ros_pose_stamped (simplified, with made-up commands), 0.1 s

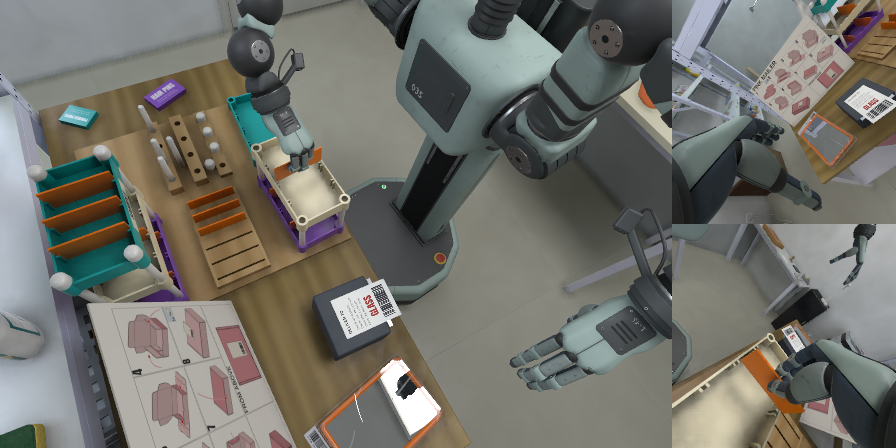R 425 -17 992, -3 2 -100, -9 100 2, 0, tips 13 32 105, 18 44 105, 3 44 105, -10 43 102. L 341 447 1118, 0 0 -100, -100 0 0, 81, tips 13 10 103, 18 -89 104, 3 -89 105, -11 -90 102. Base. Camera 631 345 1576, -30 -33 -90, -84 54 8
right_pose: {position: {x: 0.4247, y: -0.0167, z: 0.9915}, orientation: {x: 0.045, y: -0.999, z: -0.011, w: 0.012}}
right_gripper: {position: 0.0000}
right_thumb: {thumb_x: 0.0131, thumb_y: 0.0320, thumb_z: 0.1046}
right_index: {index_x: 0.0177, index_y: 0.0445, index_z: 0.1053}
right_middle: {middle_x: 0.0032, middle_y: 0.0444, middle_z: 0.1046}
right_ring: {ring_x: -0.0100, ring_y: 0.0426, ring_z: 0.1018}
left_pose: {position: {x: 0.3409, y: 0.4467, z: 1.1179}, orientation: {x: 0.707, y: -0.707, z: 0.000, w: 0.001}}
left_gripper: {position: 0.0806}
left_thumb: {thumb_x: 0.0126, thumb_y: 0.0103, thumb_z: 0.1033}
left_index: {index_x: 0.0177, index_y: -0.0890, index_z: 0.1043}
left_middle: {middle_x: 0.0033, middle_y: -0.0895, middle_z: 0.1053}
left_ring: {ring_x: -0.0106, ring_y: -0.0901, ring_z: 0.1021}
base: {forward: 0.0000, left: 0.0000, turn_left: 0.000}

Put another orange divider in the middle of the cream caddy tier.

right_pose: {position: {x: 0.4239, y: -0.0168, z: 0.9900}, orientation: {x: 0.045, y: -0.999, z: -0.006, w: 0.008}}
right_gripper: {position: 0.0003}
right_thumb: {thumb_x: 0.0121, thumb_y: 0.0380, thumb_z: 0.1026}
right_index: {index_x: 0.0171, index_y: 0.0405, index_z: 0.1038}
right_middle: {middle_x: 0.0032, middle_y: 0.0430, middle_z: 0.1039}
right_ring: {ring_x: -0.0098, ring_y: 0.0415, ring_z: 0.1013}
left_pose: {position: {x: 0.3411, y: 0.4467, z: 1.1178}, orientation: {x: 0.707, y: -0.707, z: 0.000, w: 0.001}}
